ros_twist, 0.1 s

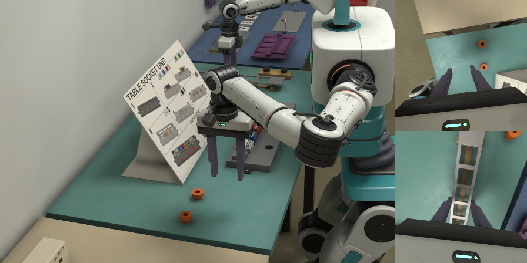R 431 -443 32, 1 1 -100, -18 -98 -1, 56. L 350 330 123, 0 0 -100, 99 -17 0, 57. Base. Camera 171 1582 965, 17 -85 -49, -99 -16 -7

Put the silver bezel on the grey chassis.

right_twist: {linear: {x: -0.027, y: 0.105, z: 0.166}, angular: {x: 0.01, y: -0.01, z: -0.44}}
right_gripper: {position: 0.046}
left_twist: {linear: {x: 0.000, y: 0.000, z: 0.000}, angular: {x: 0.00, y: 0.00, z: 0.00}}
left_gripper: {position: 0.057}
cmd_vel: {linear: {x: 0.000, y: 0.000}, angular: {z: 0.00}}
